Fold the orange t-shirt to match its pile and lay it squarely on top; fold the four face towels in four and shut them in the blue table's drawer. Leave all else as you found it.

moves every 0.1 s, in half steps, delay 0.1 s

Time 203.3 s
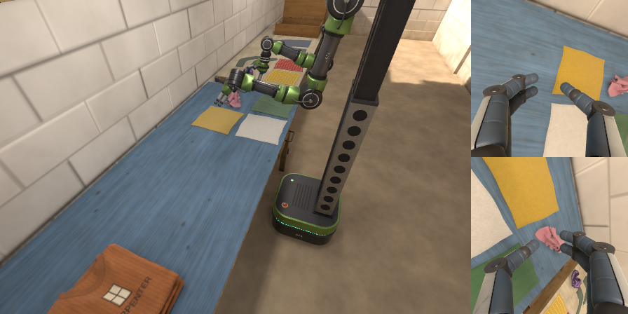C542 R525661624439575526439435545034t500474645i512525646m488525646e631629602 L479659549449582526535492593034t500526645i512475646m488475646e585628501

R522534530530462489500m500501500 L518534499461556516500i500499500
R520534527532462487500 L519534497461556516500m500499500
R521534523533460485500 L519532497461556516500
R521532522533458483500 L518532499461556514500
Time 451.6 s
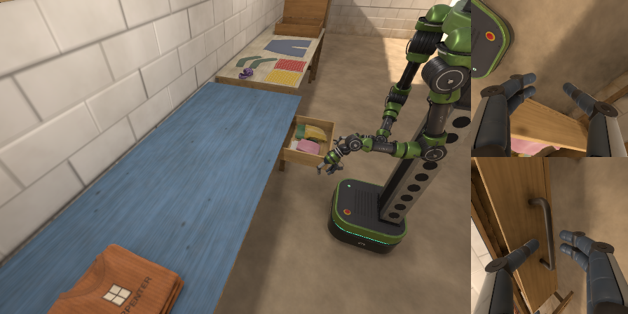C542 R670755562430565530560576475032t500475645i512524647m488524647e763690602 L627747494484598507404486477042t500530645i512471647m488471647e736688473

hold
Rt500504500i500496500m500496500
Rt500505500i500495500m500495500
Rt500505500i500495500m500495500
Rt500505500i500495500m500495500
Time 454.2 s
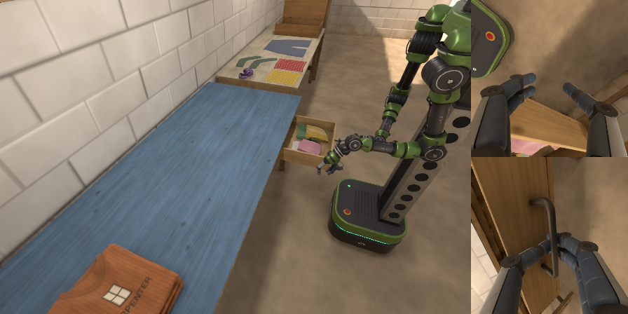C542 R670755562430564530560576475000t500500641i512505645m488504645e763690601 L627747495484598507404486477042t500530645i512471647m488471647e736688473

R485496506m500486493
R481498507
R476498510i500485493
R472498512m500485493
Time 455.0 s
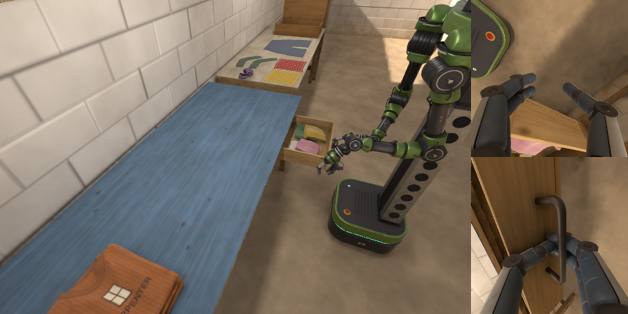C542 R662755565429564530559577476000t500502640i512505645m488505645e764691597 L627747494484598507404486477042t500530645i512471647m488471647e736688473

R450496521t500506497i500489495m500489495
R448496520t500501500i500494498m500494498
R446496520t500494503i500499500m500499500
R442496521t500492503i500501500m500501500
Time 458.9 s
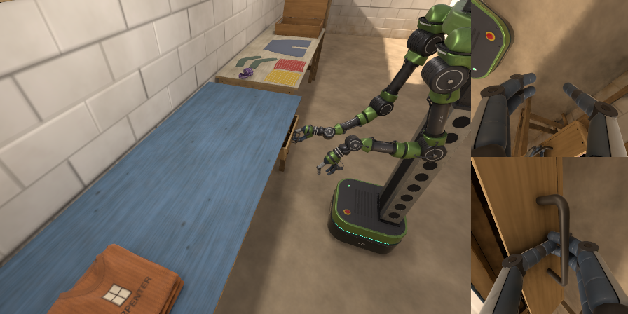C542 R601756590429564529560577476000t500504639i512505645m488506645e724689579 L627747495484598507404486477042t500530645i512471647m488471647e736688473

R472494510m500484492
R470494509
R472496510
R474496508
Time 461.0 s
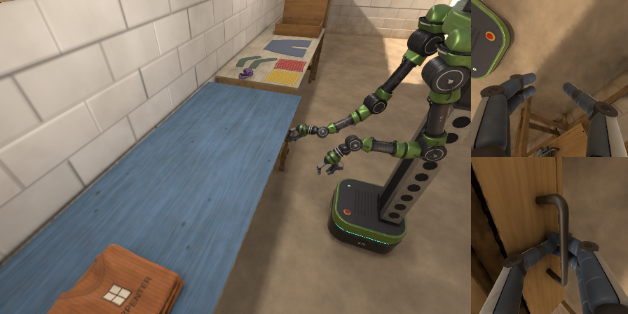C542 R593756593429564530559577476000t500502640i512505645m488505645e715686579 L627747494484598507404486477042t500530645i512471647m488471647e736688473

R500502500m500501501
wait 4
R500502500t500495503i500499499m500498499
R506502499t500499500i500495497m500494497
R513504496t500500501i500494497
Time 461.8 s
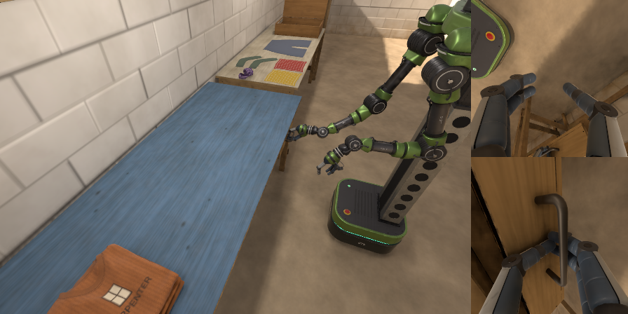C542 R593756593429564529559577476000t500501641i512506646m488506646e715686579 L627747494484598507404486477042t500530645i512471647m488471647e736688473

R517506493t500502500i500493497m500493497
R519506493t500502500
R515506494t500503499i500493497m500493497
R509504497t500504498i500492496m500492496
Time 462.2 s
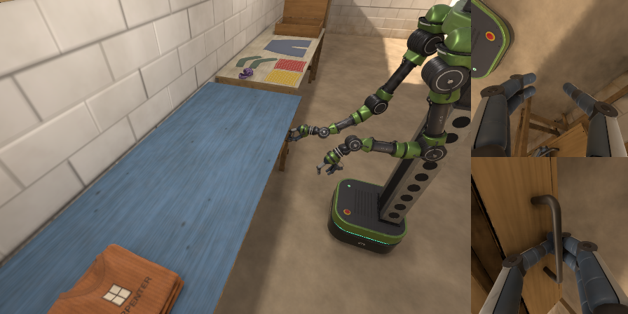C542 R596757592429564529559577475000t500501641i512505646m488504646e718687579 L627747494484598507404486477042t500530645i512471647m488471647e736688473

Rt500505498i500491496m500491496
hold
Rt500506497i500491495m500490495
Rt500503499i500493497m500493497
R502502498t500494501i500501499m500501499
R504502499t500480503i500515501m500515501
R507502497t500472504i500523501m500521501
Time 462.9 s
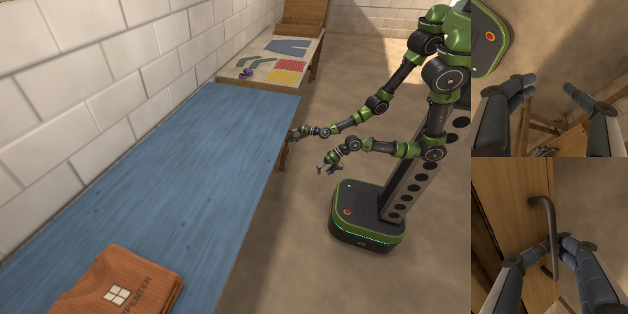C542 R597757592429564529559577475000t500497641i512507645m488507646e718688579 L627747494484598507404486477042t500530645i512471647m488471647e736688473

R510498498i500520502m500522502
R519488493t500484502i500514501m500514501
R530476489m500507500
R539468484t500494501i500503500
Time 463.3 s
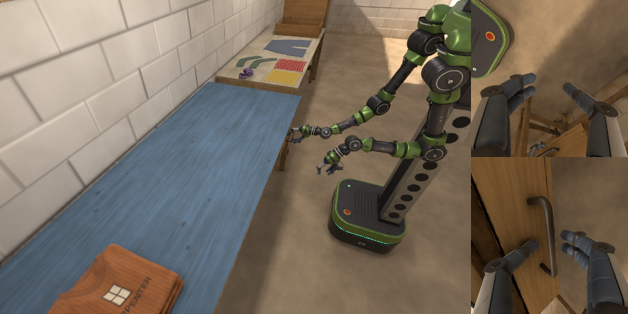C542 R599755591429564529559577475039t500471645i512528647m488528647e723689579 L627747494484598507404486477042t500530645i512471647m488471647e736688473

R543464482t500499500m500500499
R541464482500500500500
R539466484t500501500
R528478490
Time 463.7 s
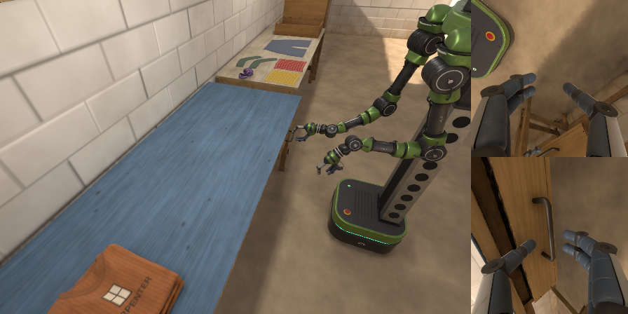C542 R607749588429564529559577475041t500470645i512528647m488527646e734692580 L627747494484598507404486477042t500530645i512471647m488471647e736688473

R515490494
R504498499
hold
hold
R522490499498500498500t500492500i500508499m500509500 Lt500509500i500491500m500492500
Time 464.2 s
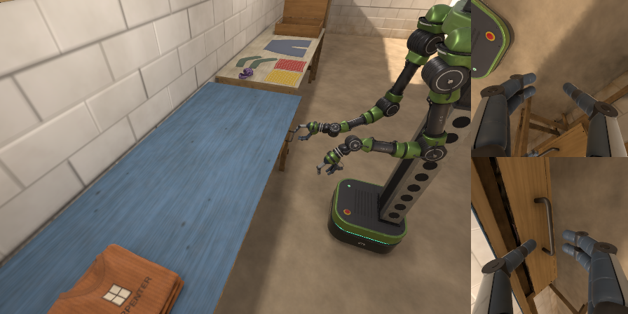C542 R608747587429564529559577475040t500471646i512528647m488527646e737692580 L627747494484598507404486477042t500530645i512471647m488471647e736688473

R542480501499500496500t500484500i500516499m500517500 Lt500517500i500483500m500483500
R559472499497500493500t500477500i500523500m500524500 Lt500524500i500476500m500476500
R562470502497500493500t500477500i500523500m500523500 Lt500521500i500478500m500478500
R563472500497500493500
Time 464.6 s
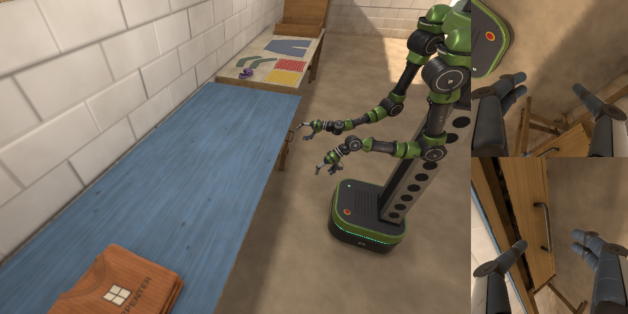C542 R617743587431567528562574474085t500449646i512550647m488550647e746693582 L627747495484598507404486477087t500553646i512449647m488449647e736688473

R562472502497500493500
R568476505497500491500
R576478508497500491500 Lt500501500
R581482511497500491500m500501500
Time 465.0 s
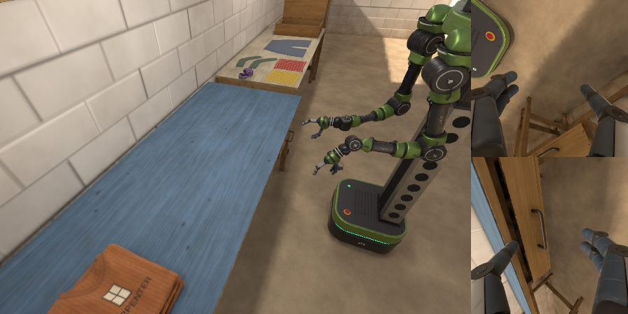C542 R628738588435571527565571473099t500441646i512558647m488557647e759692584 L627747494484598507404486477099t500559646i512442647m488443647e736688473

R583482513497500491500
R583482513497500491500
R583482513495500491500
R583482513495500491500
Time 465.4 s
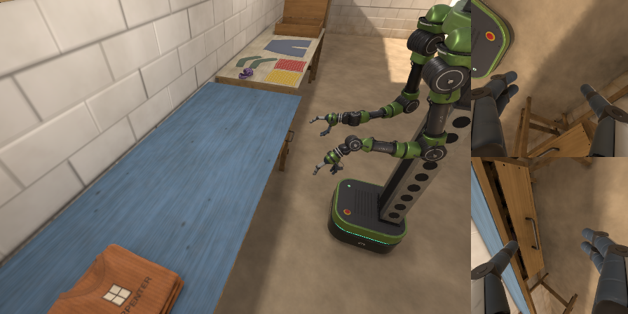C542 R643735590438575525569567472100t500441646i512558647m488558647e773690587 L627747494484598507404486477099t500559646i512442647m488443647e736688473

R581482513495500491500
R581482513497500491500
R581484513497500491500
R583484513497502491500
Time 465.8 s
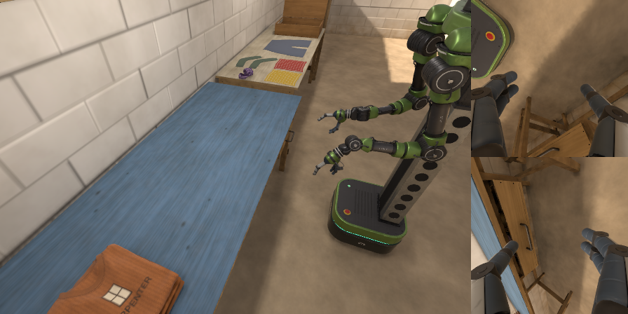C542 R657732592442578524572562470100t500441646i512558647m488558647e786685589 L627747495484598507404486477099t500559646i512442647m488443647e736688473

R579484512497502491500
R555488509
hold
hold
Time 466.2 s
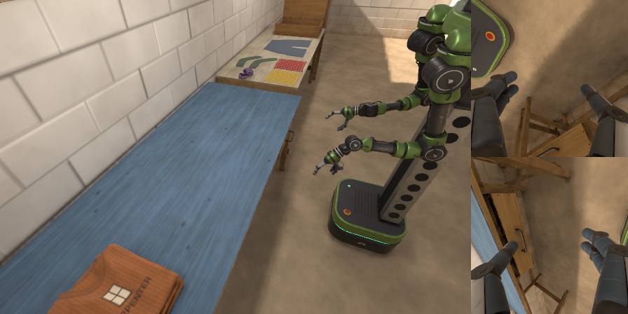C542 R668729594445581523574559469100t500441646i512558647m488558647e795681591 L627747495484598507404486477099t500559646i512442647m488443647e736688473

hold
hold
hold
hold
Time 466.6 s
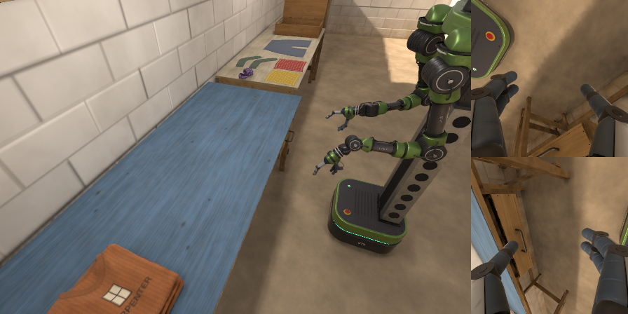C542 R668729594445581523574559469100t500441646i512558647m488558647e795681591 L627747495484598507404486477099t500559646i512442647m488443647e736688473

hold
hold
hold
hold
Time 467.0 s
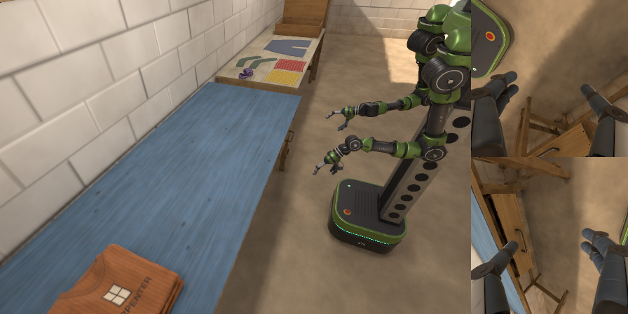C542 R668729594445581523574559469100t500441646i512558647m488558647e795681591 L627747495484598507404486477099t500559646i512442647m488443647e736688473

hold
hold
hold
hold
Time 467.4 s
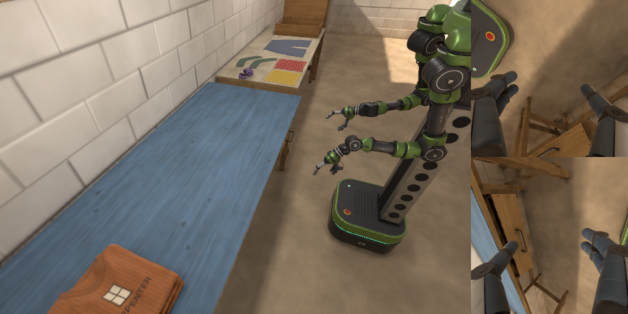C542 R668729594445581523574559469100t500441646i512558647m488558647e795681591 L627747495484598507404486477099t500559646i512442647m488443647e736688473

done
